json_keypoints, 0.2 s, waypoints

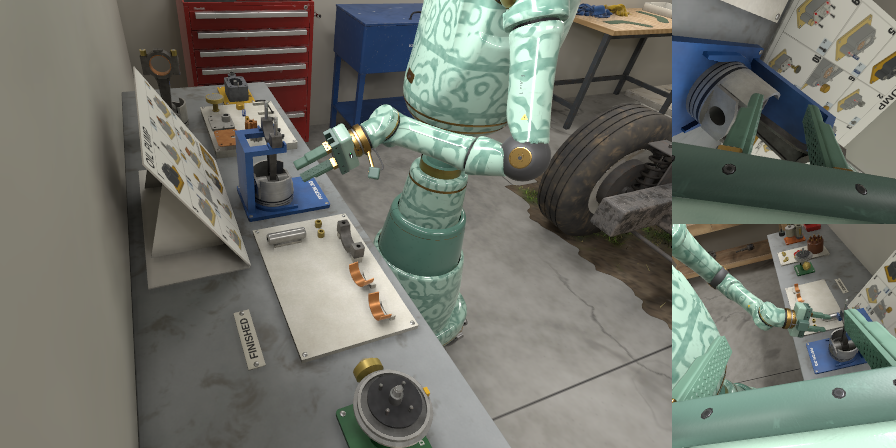R 365 -49 450, -17 90 -40, 98 21 6, 110. L 421 257 107, 88 21 -43, 32 40 86, 40. Base. Camera 460 1061 612, -12 -77 -63, -99 9 8
{"right": {"points": [385.3, -157.0, 497.6, 301.2, -62.4, 446.5, 428.0, -35.0, 453.9]}, "left": {"points": [315.2, 231.1, 158.2, 430.3, 268.8, 133.0, 411.1, 244.8, 81.1]}, "base": [0.0, 0.0, 0.000]}

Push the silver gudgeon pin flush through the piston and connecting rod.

{"right": {"points": [385.4, -157.0, 497.6, 301.3, -62.5, 446.4, 428.1, -35.0, 453.8]}, "left": {"points": [315.3, 247.7, 155.0, 432.2, 276.4, 126.5, 405.3, 269.8, 73.0]}, "base": [0.1, -0.6, 0.000]}
